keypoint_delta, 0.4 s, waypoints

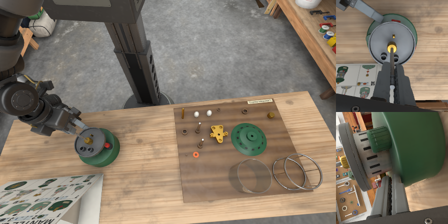R -394 650 250, 82 30 -50, -25 96 16, 3. L -352 478 182, 0 100 0, 99 0 -16, 7. Base. Camera 735, -6 89 45, 100 6 0

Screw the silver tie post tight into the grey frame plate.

R499501500500498499497507501 L499500501514500504484500498 B500500500
